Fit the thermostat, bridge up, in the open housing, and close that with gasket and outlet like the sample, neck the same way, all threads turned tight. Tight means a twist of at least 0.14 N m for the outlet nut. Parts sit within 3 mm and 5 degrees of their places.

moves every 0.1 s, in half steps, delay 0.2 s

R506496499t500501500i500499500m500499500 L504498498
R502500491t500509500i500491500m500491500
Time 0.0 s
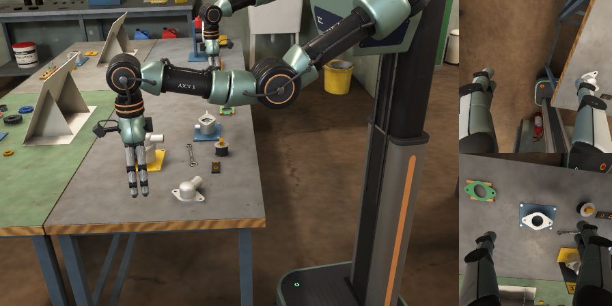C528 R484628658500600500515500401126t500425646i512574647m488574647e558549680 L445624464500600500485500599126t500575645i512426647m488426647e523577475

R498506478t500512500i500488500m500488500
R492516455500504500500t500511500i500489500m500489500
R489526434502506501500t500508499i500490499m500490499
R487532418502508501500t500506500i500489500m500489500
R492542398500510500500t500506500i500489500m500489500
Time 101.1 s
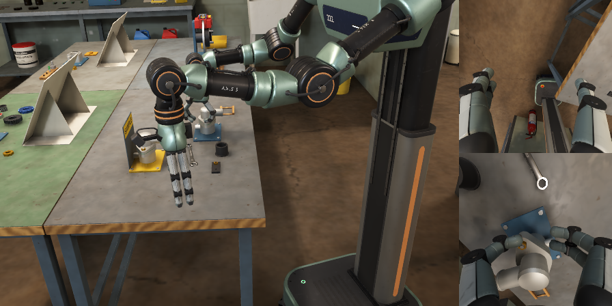C528 R470669642500600500406500535038t500473630i512529631m488528631e549597650 L467624453500600500472500596126t500575645i512426647m488426647e543577475

R490504528
R486504504
R492500488
R502498481
R503498477
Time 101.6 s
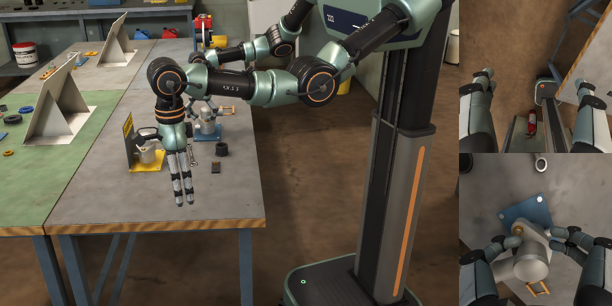C528 R470670648500600501406500535040t500471629i512529631m488528631e548595651 L467624453500600500472500596126t500575645i512426647m488426647e543577475

R500498472
R491496473
R484496472m500499499
R479498478
R478498490t500504500
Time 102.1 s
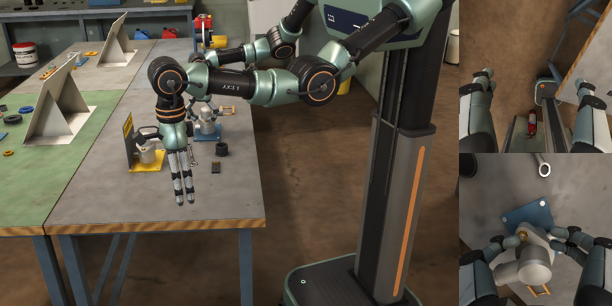C528 R470670644500600500406500534043t500468630i512529631m488528631e547597649 L468623454500600500472500596126t500575645i512426647m488426647e543576475

R487496494
R499494492t500505499
R527492498t500502499
R546492513t500500499
R533496532t500499500
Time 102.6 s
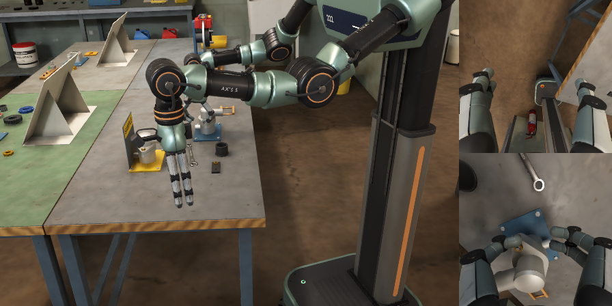C528 R469669642500600500406500535039t500472629i512529631m488528630e547597647 L467624453500600500472500596126t500575645i512426647m488426647e543577475

R507502542
R490504528
R486504504
R492500488
R502498481
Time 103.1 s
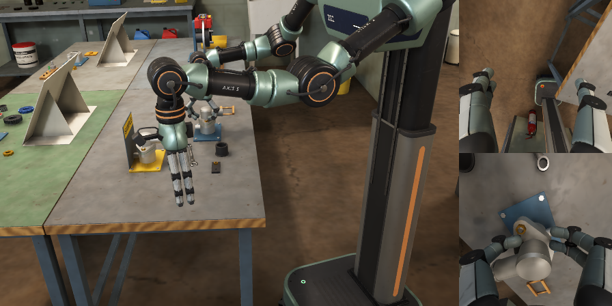C528 R470670648500600500406500535040t500471629i512529631m488527630e548595652 L467624453500600500472500596126t500575645i512426647m488426647e543577475

R503498477
R500498474
R491498473
R484498472m500501501
R480498477t500502500
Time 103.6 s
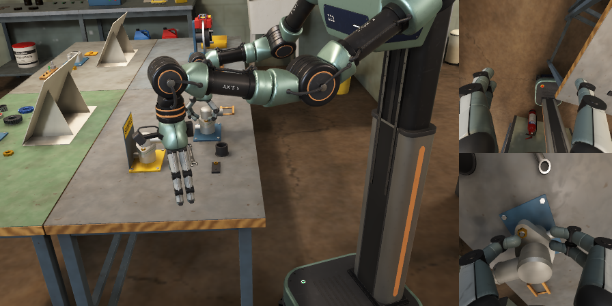C528 R471670646500600501406500534042t500469630i512529631m488528630e548596650 L468623454500600500472500596126t500575645i512426647m488426647e543576475

R476496476t500503500
R480496474t500505500
R496494486t500507499
R523494503
R542492521t500500499
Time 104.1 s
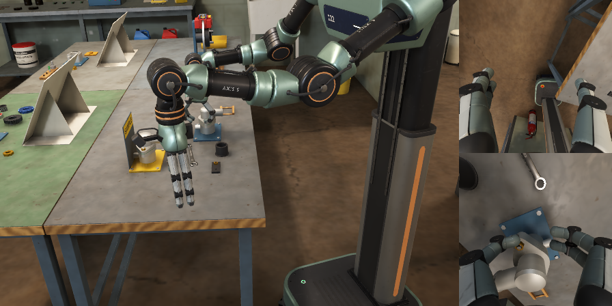C528 R466670641500600500406500535040t500471630i512529631m488528631e545597646 L467624452500600500472500596126t500575645i512426647m488426647e543576475

R539492521t500499500
R523496516t500498500
hold
R500498497
hold
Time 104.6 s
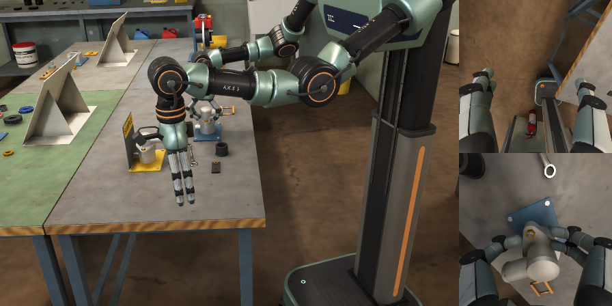C528 R473669644500600500406500535040t500471629i512529631m488528631e551596652 L468623454500600500472500596126t500575645i512426647m488426647e543577475

hold
R506478499t500504500i500496500m500496500
R506458499t500512500i500488500m500488500
R505434491500496500500i500488500m500488500
R507426475500490500500t500509500i500490500m500493500
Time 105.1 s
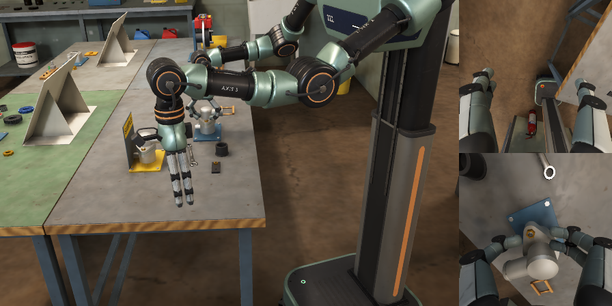C528 R473665644500600500406500535033t500475629i512525631m488525631e551595654 L467623453500600500472500596126t500575645i512426647m488426647e543577475

R514440432500470500500t500505500m500495500
R523470388498452499500t500498498i500497498m500496498
R529496362498440499500t500497500i500499500m500497500
R531512359500438500500t500499499i500498499m500498499
R531526359500436500500t500507497i500494498m500494498
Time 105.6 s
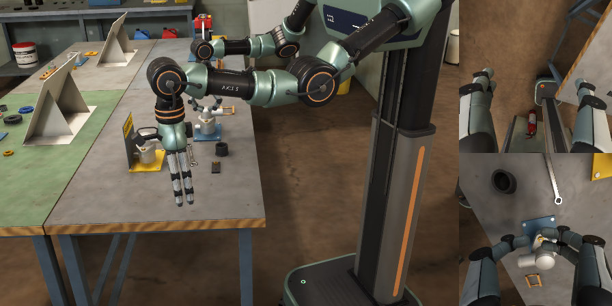C528 R477655621500600500400500500016t500481629i512515630m488515630e553600648 L467624453500600500472500596126t500575645i512426647m488426647e543577475

R529534364500438500500t500502500i500499500m500499500
R529542372500440500500t500506498i500496498m500496498
R527546383500446500500t500499502i500503501m500503501
R517538421500466500500i500503502
R511530458500484500500i500503502
